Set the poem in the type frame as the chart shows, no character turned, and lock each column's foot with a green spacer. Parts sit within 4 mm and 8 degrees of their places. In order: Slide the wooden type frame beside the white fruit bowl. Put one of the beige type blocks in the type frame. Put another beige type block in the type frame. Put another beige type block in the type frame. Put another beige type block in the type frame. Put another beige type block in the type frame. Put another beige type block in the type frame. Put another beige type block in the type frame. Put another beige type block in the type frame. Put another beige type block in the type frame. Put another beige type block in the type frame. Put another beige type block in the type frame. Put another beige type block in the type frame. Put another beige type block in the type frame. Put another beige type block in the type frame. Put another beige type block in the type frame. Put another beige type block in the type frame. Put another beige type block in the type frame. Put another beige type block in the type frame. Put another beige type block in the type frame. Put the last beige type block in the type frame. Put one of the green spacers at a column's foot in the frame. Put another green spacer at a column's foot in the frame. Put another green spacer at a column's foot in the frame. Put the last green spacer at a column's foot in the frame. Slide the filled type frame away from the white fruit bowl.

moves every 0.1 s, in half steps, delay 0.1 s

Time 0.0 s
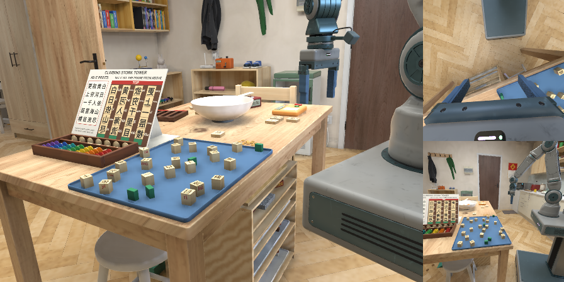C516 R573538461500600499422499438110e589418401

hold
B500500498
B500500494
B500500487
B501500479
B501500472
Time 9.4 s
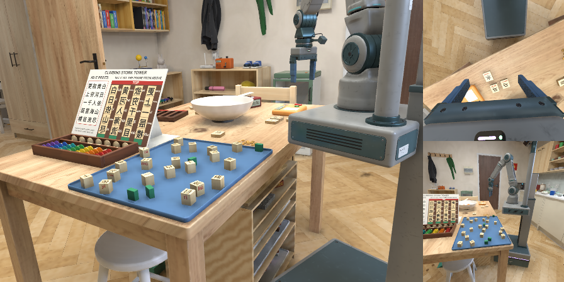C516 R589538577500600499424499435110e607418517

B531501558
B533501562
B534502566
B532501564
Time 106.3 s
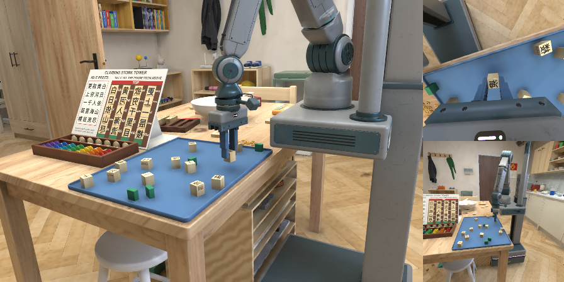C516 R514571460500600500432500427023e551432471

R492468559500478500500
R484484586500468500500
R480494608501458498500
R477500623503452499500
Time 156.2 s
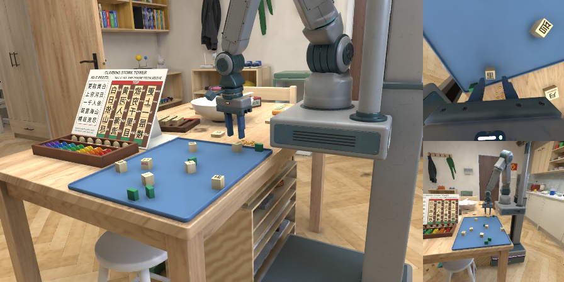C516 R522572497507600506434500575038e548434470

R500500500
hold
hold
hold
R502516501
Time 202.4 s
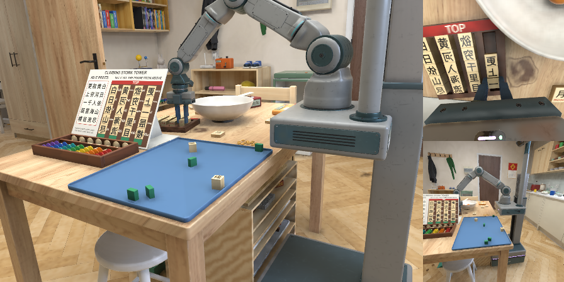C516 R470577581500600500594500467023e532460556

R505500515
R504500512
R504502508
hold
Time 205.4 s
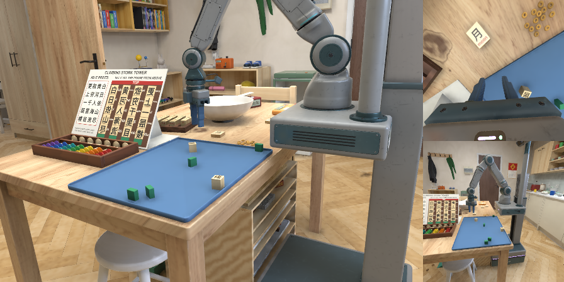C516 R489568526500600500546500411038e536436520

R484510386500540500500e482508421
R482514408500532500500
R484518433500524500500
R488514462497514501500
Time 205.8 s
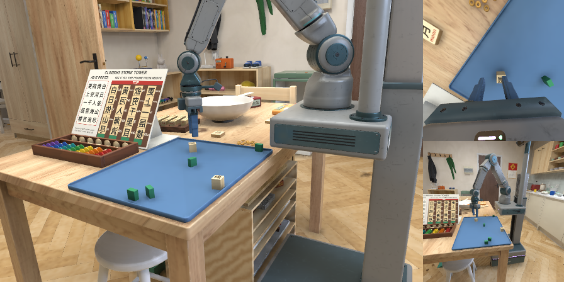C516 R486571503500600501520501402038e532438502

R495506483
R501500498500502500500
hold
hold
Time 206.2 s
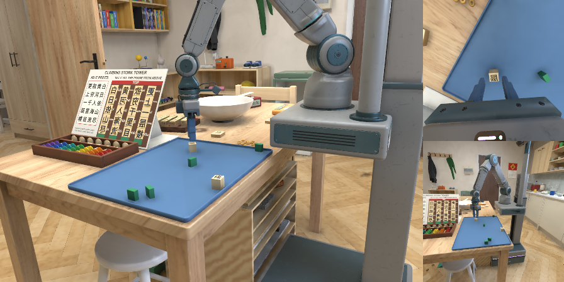C516 R485572501500600500517500401038e531438500

hold
R500516500
R501532498500502500500
R500538500
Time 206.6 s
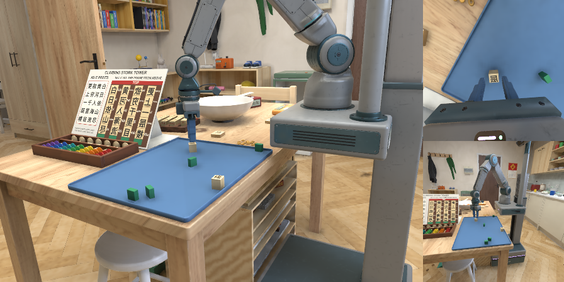C516 R486575501500600500516500401038e529440500

R500532500
R500518500
hold
hold
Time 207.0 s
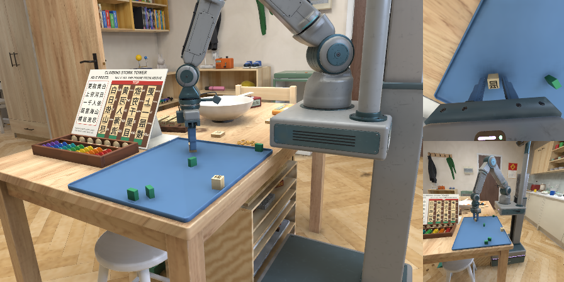C516 R485580501500600500516500401038e526443500

hold
hold
R500500500500500500478
hold
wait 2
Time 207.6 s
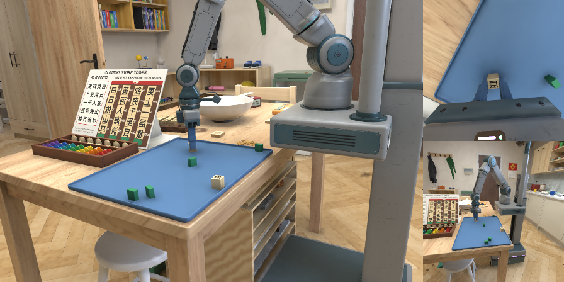C516 R485580501500600500516500401023e526443500

R500496500
R500478500500500500490
R501458503
R502448507500498500500
R503448514500494500500
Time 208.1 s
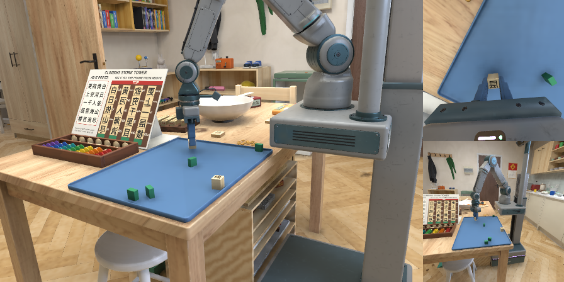C516 R485575501500600500516500401023e529440500

R508458531500488500500
R512470549500480500500
R514484573500472500500
R513494594500464500500
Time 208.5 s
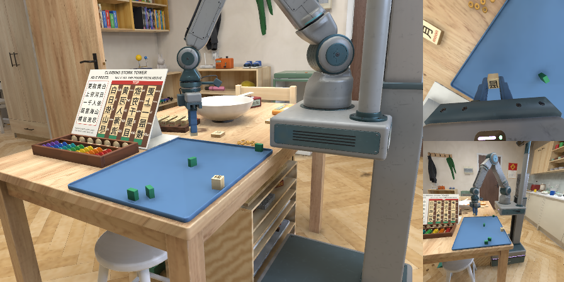C516 R487566509500600500527500404023e537434508

R509500610501458498500
R504500618501456498500
R493500619500456500500
R487500617500456500500
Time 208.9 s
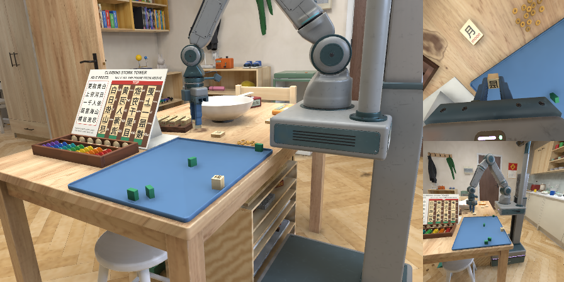C516 R488566528500600500551500414023e538435520

R476500615502456501500
R467500614502454501500
R458502610502454501500e489540566
R451506606500456500500e484548562
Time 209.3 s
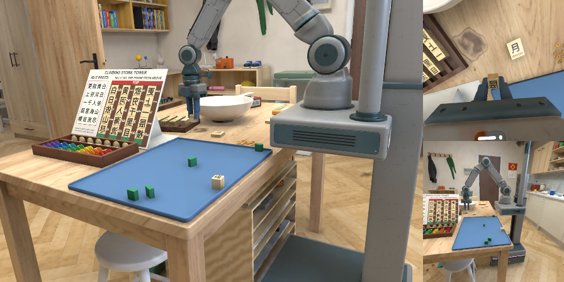C516 R483566552500600500576500435023e538440536

R449508594500460500500
R452510580502464501500
R462512558502472501500
R472512537502482501500
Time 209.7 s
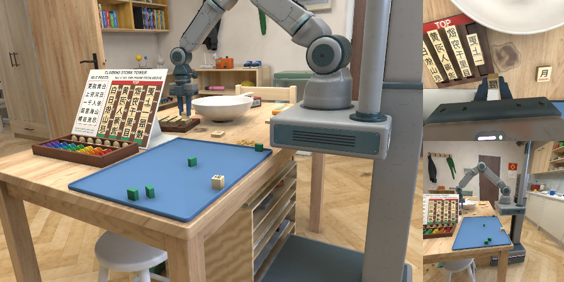C516 R473567572500600500592499460023e535450549

R484508520
hold
hold
R501500498500498500500
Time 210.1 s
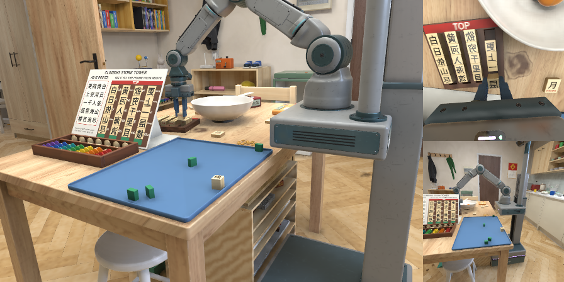C516 R469569577500600500595500467023e533455552

hold
hold
hold
R500512500
R500524500
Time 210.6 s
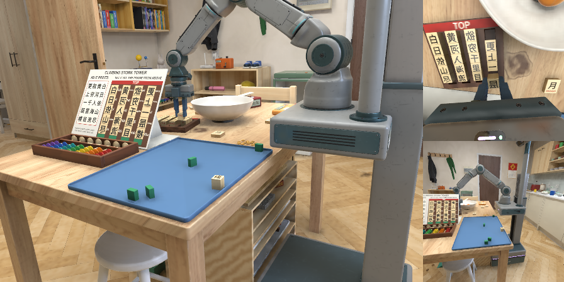C516 R469569577500600500595500468023e532455552

R499534502
R499534502
R502524507
R505512510
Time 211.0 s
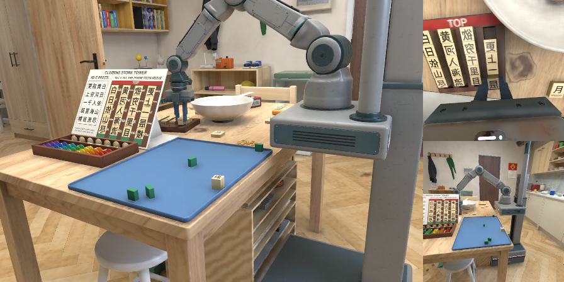C516 R469576577500600500595500468023e530459553

R507502515
R507500517
R505500517
R505500515
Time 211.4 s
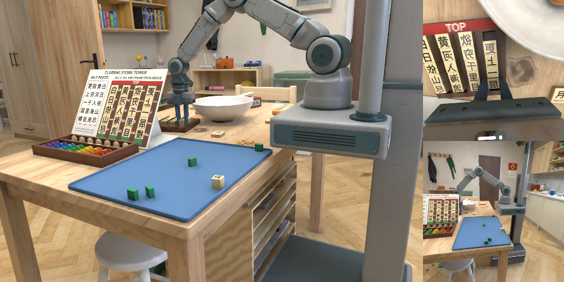C516 R470577580500600500595500468023e531460555

R505500515
R505500515
hold
R501502503
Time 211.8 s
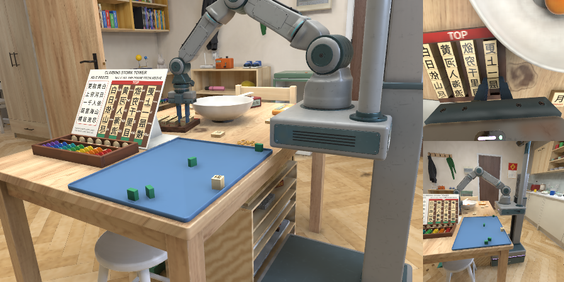C516 R471577583500600500595500468023e532460556

R500506500
R501508503
R501506503
hold
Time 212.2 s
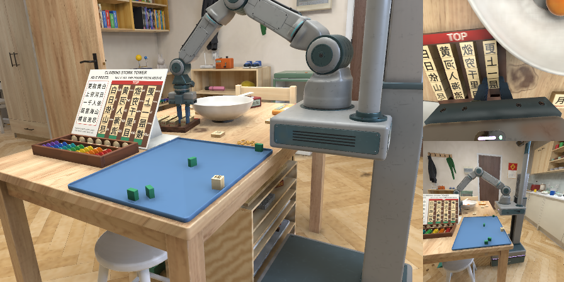C516 R471578584500600500595500468023e532461557

hold
R500502500500500500510
R500502500500500500508
hold
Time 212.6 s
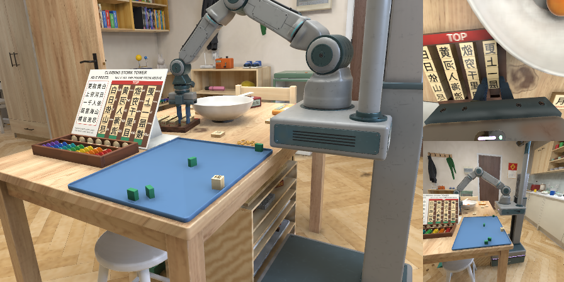C516 R471578584500600500595500468032e532461557

hold
R500486500
R500464500
R505450491500506500500
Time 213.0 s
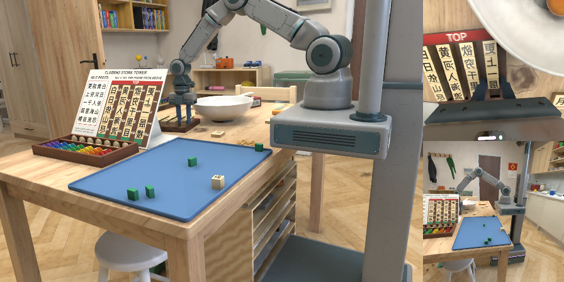C516 R471576584500600500595500468031e533459556

R513454475500516500500
R522470451500530500507
R532486424500546500500
R542496401498560499500
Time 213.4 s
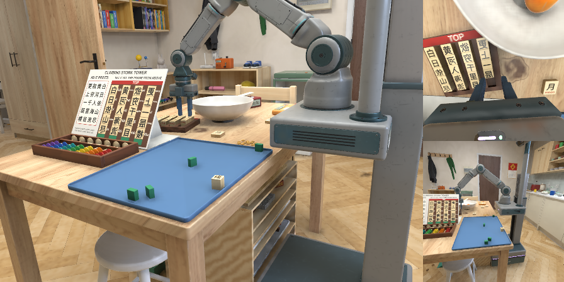C516 R474569579500600500591500457038e535452552

R549500384498572499500
R550500374500578500500
R547498370500578500500
R545498370498578499500
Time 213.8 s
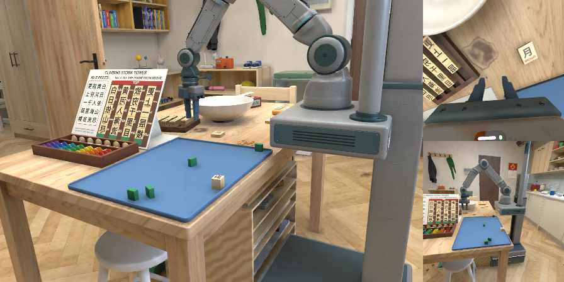C516 R485568553500600501554501416038e536439531

R543500371498580499500
R539500368498580499500
R536500366498578499500
R534500365498578499500
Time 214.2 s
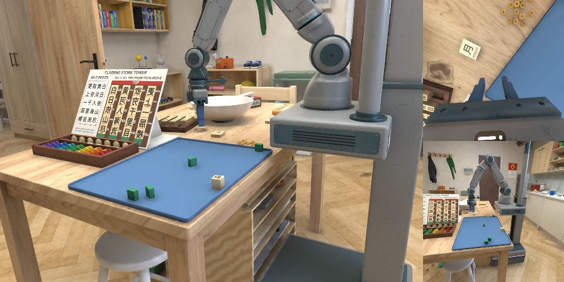C516 R493568529500600500506500400038e537435516

R532500365500580500500
R528500363500580500500
R526500365497578501500
R521500365497578501500
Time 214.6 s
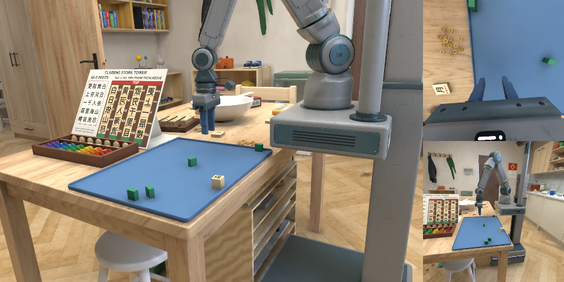C516 R500568501500600501451501413038e541432494

R520500363498580499500
R514500361500580500500
R512500362500578500500e545520389
R510500361497578501500e549526394
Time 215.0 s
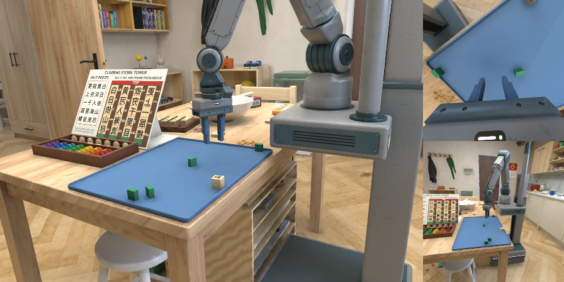C516 R504568469500600501408500460038e550434467

R508502360497580501500e549532399
R505506368498576499500
R503510380500568500500
R501514404500554500500
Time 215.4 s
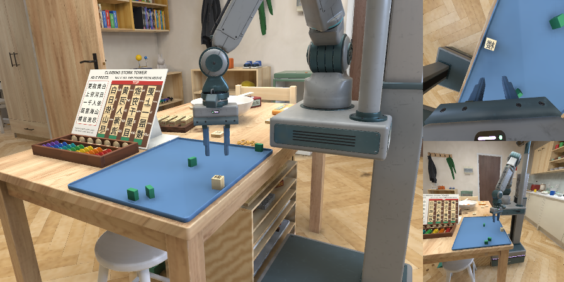C516 R506569444500600500400500508038e558440451

R499516432499540502500
R497514461497524501500
R500508483
hold
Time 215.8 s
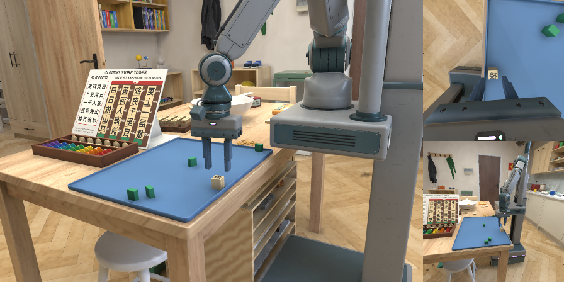C516 R506572428500600500408500538038e562447440

R499500502500500500500
hold
hold
hold
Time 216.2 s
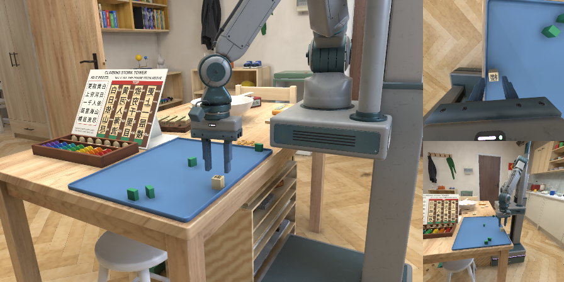C516 R506572428500600500408500539038e562447440

R501516503
R501532504500502500500
R499538504
R500530500
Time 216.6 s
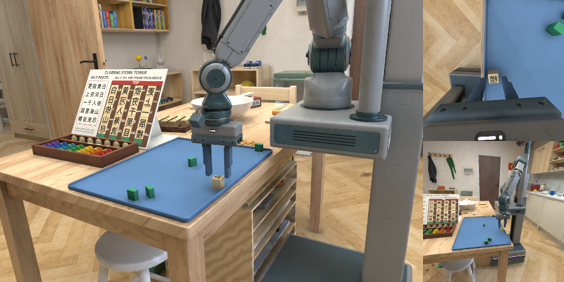C516 R506576429500600500408500539038e560449439

R502518501
hold
R500500500
hold
hold
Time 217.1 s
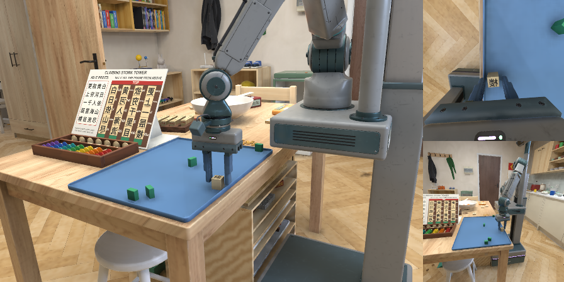C516 R506580429500600500408500539038e558451438

hold
hold
R501500498500500500478
hold
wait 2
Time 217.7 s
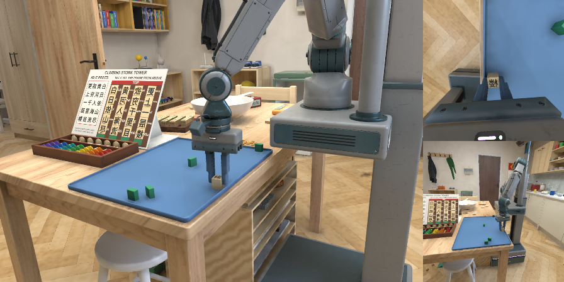C516 R506580428500600500408500539023e558451438

R500496500
R500478500500500500490
R501458503500498500500
R501446509500496500500
R498448516500492500500
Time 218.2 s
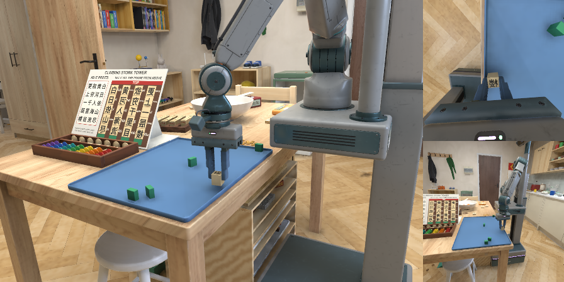C516 R506575428500600500408500539023e560449439

R496458535500480500500
R495470556500466500500
R492482582500452500500
R490494603503440499500
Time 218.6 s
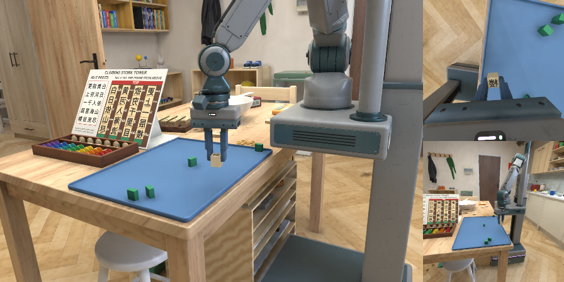C516 R505566435500600500403500525023e562441447

R487500619503432499500
R486500627500426500500
R485500631500424500500
R485500631500424500500
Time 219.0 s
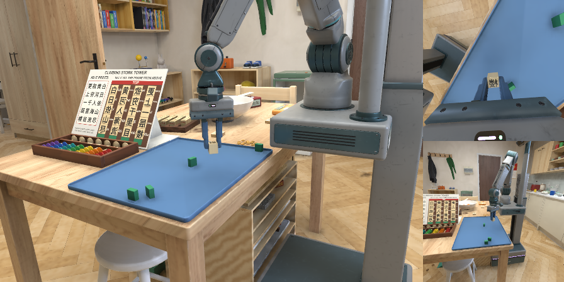C516 R502566458500600500402500478023e553435463

R485500629503424499500
R485498629503422499500
R483498628502422501500e473496586
R482500627500424500500
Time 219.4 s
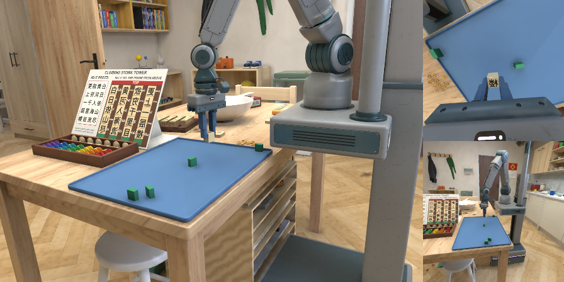C516 R499566485500600500429500430023e544432482

R482500627501424498500
R479500629503424499500
R477500628502424501500
R475500627502424501500
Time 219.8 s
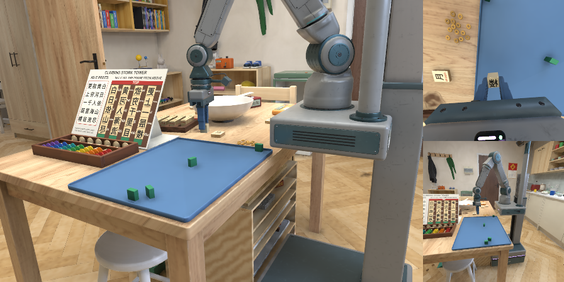C516 R494566515501600500483500401023e539433506

R473500628500422500500
R471500626500422500500
R470500625502424501500
R464500623502424501500
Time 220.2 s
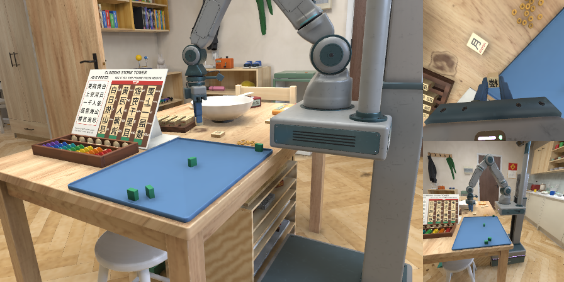C516 R489566538500600499531499405023e537436522

R458502621502424501500
R453504619500426500500
R447508604502430501500e485552571
R446510585502440501500e480554556
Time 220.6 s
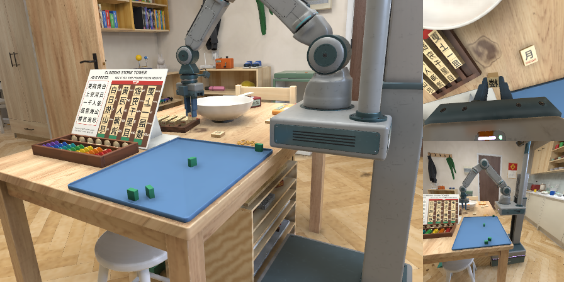C516 R480566563500600500576499435023e536444541

R452512555502454501500e479548539
R464512534502468501500
R478508513
R492504505500496500500
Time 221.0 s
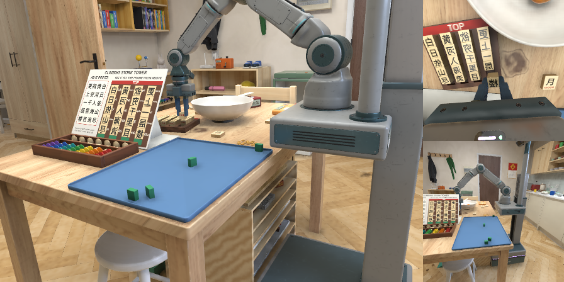C516 R470569577500600500594500466023e532454550

hold
hold
R501498498
hold
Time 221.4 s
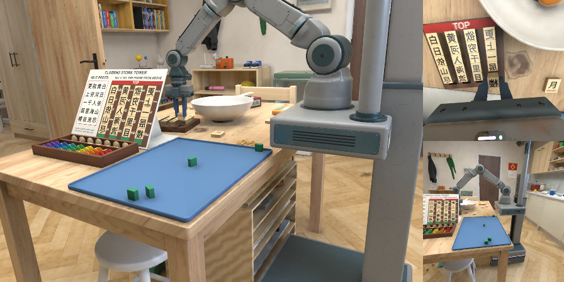C516 R469569577500600500595500467023e532455550

R500500500500498500500
R500500500
hold
R500502500
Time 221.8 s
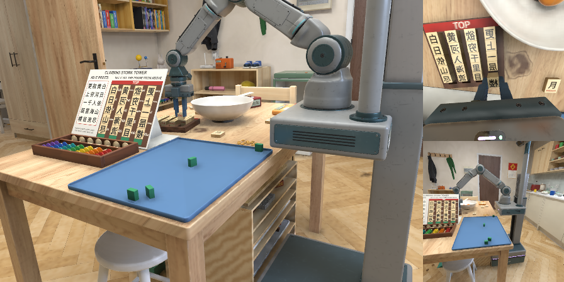C516 R469569577500600500595500468023e532455550

R500512500
R501524498
R501530498
R500528500
